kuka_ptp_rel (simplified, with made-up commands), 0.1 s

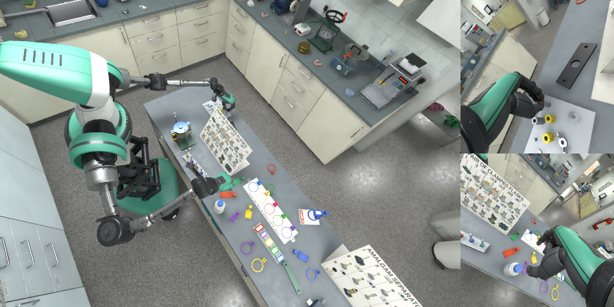R joints 42 82 -21 102 93 -73 -7, 470 -400 321, 0 0 -100, 92 39 0, 36, tips 15 12 124, 15 81 125, 7 44 74, -10 40 66, -22 39 59. L joints 56 18 -34 47 47 -55 -15, 681 201 65, 0 0 -100, -92 39 0, 3, tips 16 -37 124, 24 -53 125, 6 -57 125, -10 -40 60, -21 -40 54. Torso joints 338. Base. Camera 351 -679 1214, 20 42 -88, 96 -25 10

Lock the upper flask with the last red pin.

R: PTP_REL {A1 -0.05, A2 0.09, A3 0.01, A4 0.04, A5 0.07, A6 0.06, A7 0.00}
R: GRIP(35.5)
L: PTP_REL {A1 -0.07, A2 0.83, A3 0.16, A4 2.27, A5 -0.02, A6 -1.62, A7 0.78}
L: GRIP(0.0)
